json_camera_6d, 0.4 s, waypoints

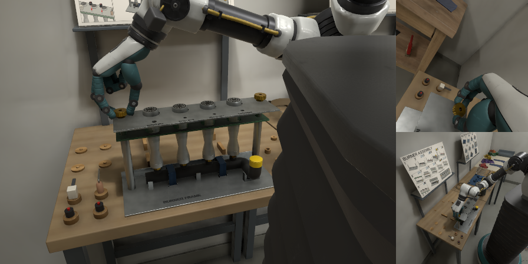R -151 -43 556, 2 90 44, -100 6 -7, 18, tips 13 30 124, 25 62 125, 7 63 124, -10 40 59, -21 39 54. Base. Camera 393, -2 -90 -44
{"arm": {"position": [-0.151, -0.043, 0.556], "rotation": [0.087, 0.433, -0.897, -0.996, 0.057, -0.069], "gripper": 0.018, "thumb": [0.013, 0.030, 0.124], "index": [0.025, 0.062, 0.125], "middle": [0.007, 0.063, 0.124], "ring": [-0.010, 0.040, 0.059], "little": [-0.021, 0.039, 0.054]}, "base": [0.000, 0.000, 0.000]}

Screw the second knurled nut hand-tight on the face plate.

{"arm": {"position": [-0.152, -0.044, 0.555], "rotation": [-0.711, 0.322, -0.625, -0.703, -0.301, 0.645], "gripper": 0.003, "thumb": [0.017, 0.047, 0.119], "index": [0.022, 0.053, 0.122], "middle": [0.006, 0.056, 0.122], "ring": [-0.010, 0.041, 0.057], "little": [-0.021, 0.041, 0.052]}, "base": [0.000, 0.000, 0.000]}
